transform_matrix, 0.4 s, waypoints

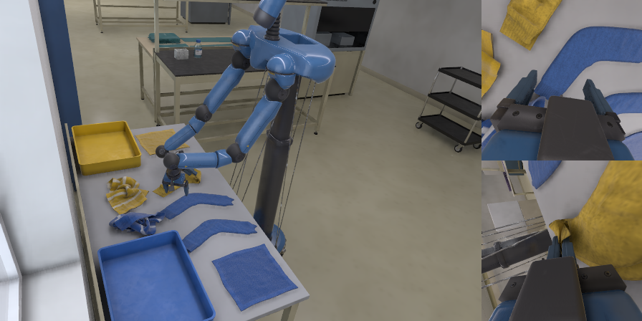R 378 -41 855, -72 50 -49, 47 -17 -87, 8. L 533 168 921, -17 -20 -96, -85 53 4, 94. Base. Camera 890 1556 2045, -38 -75 -54, -92 38 11
right matrix: 0.518 0.468 -0.716 0.378 0.848 -0.173 0.500 -0.041 0.110 -0.867 -0.487 0.855; gripper: 0.008
left matrix: -0.504 -0.847 -0.172 0.533 -0.823 0.531 -0.201 0.168 0.261 0.041 -0.964 0.921; gripper: 0.094
base: 0.000 0.000 0.000

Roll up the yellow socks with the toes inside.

right matrix: 0.518 0.470 -0.715 0.383 0.849 -0.176 0.499 -0.043 0.108 -0.865 -0.490 0.854; gripper: 0.006
